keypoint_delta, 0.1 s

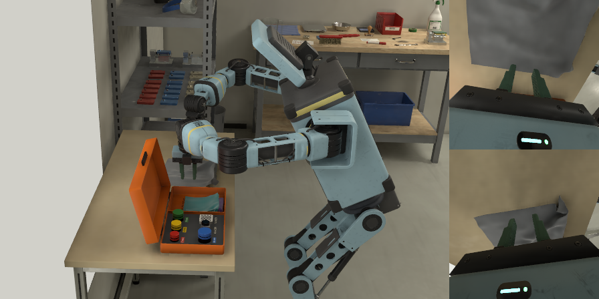R -96 1013 2181, 1 99 -14, 100 -2 -5, 34. L -112 1012 1972, 2 99 13, 100 -1 -6, 34. Base. Camera 1052, 1 41 91, 100 -3 0

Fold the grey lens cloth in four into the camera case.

R501513497501500500501500499 L499513504500500499500500501 B500500500
